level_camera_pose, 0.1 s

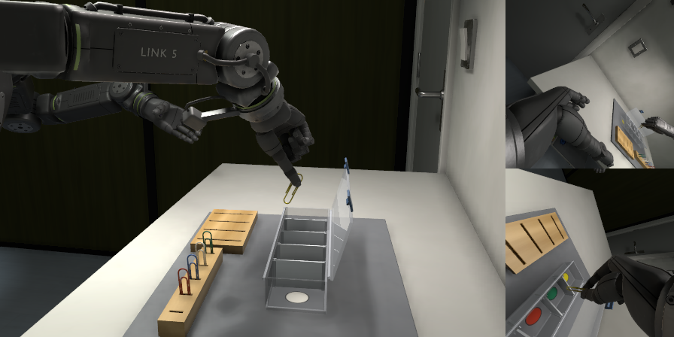R 56 189 681, 44 89 -13, 16 7 98, 0, tips 12 35 105, 14 45 106, 5 37 57, -8 35 51, -18 34 46. L -162 174 1093, 27 8 -96, -87 -41 -28, 81, tips 13 10 103, 18 -89 104, 3 -89 105, -11 -90 102, -24 -88 86. Base. Camera 302, 0 25 97, 100 1 0
R514547420544589487516507598000t500500500i500500500m500500500r500500500l500500500 L459544523527508404413459472081t500500500i500500500m500500500r500500500l500500500 B500500500

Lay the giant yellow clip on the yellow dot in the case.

R520551429537592487515508599000t501505498i501495499l500499501
